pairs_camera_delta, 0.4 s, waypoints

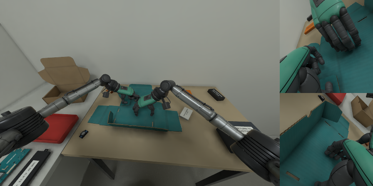R 25 122 541, 2 77 64, -100 -3 6, 69, tips 15 5 124, 21 89 125, 4 89 125, -12 90 122, -28 92 108. L -56 65 618, 19 75 63, -98 20 5, 28, tips 16 -17 106, 16 -77 108, 6 -44 74, -10 -41 66, -22 -39 60. Base. Head 7 29. Camera 452, -2 -78 -63

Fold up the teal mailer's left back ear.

R: position x=+0 y=+8 z=+7 rotation rx=-0.5 ry=-0.2 rz=+0.0 grip=-3 thumb thumb_x=-1 thumb_y=+6 thumb_z=+1 index index_x=+0 index_y=+0 index_z=+0 middle middle_x=-1 middle_y=+5 middle_z=+1 ring ring_x=+0 ring_y=+0 ring_z=+0 little little_x=+0 little_y=+0 little_z=+0 | L: position x=-43 y=-27 z=-15 rotation rx=-0.3 ry=+0.0 rz=-0.1 thumb thumb_x=+0 thumb_y=+1 thumb_z=+0 index index_x=+0 index_y=+0 index_z=-1 middle middle_x=+0 middle_y=+0 middle_z=+1 ring ring_x=+0 ring_y=+1 ring_z=-1 little little_x=+1 little_y=+0 little_z=-1 | base forward=+0 left=+0 turn_left=+0.0 | head pan=+0.2 tilt=+0.0
